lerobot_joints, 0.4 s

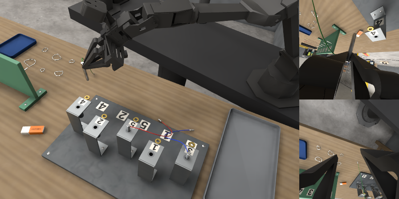R joints 37 -10 102 1 79 -9, 329 -262 1052, 11 11 -99, -72 69 -1, 46. L joints 40 37 52 5 40 -6, 582 24 1046, 57 -54 -62, 69 72 1, 7. Camera 833 384 1408, -55 -34 -76, -59 80 6
{"right_j1.pos": 37.2, "right_j2.pos": -9.6, "right_j3.pos": 102.1, "right_j4.pos": 1.0, "right_j5.pos": 78.6, "right_j6.pos": -9.2, "right_grip.pos": 70, "left_j1.pos": 39.6, "left_j2.pos": 36.7, "left_j3.pos": 51.8, "left_j4.pos": 4.7, "left_j5.pos": 40.2, "left_j6.pos": -6.4, "left_grip.pos": 11}

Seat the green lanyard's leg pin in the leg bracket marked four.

{"right_j1.pos": 37.2, "right_j2.pos": -9.6, "right_j3.pos": 102.1, "right_j4.pos": 1.0, "right_j5.pos": 78.6, "right_j6.pos": -9.2, "right_grip.pos": 70, "left_j1.pos": 29.7, "left_j2.pos": 35.6, "left_j3.pos": 55.7, "left_j4.pos": 29.7, "left_j5.pos": 38.6, "left_j6.pos": -36.9, "left_grip.pos": 0}
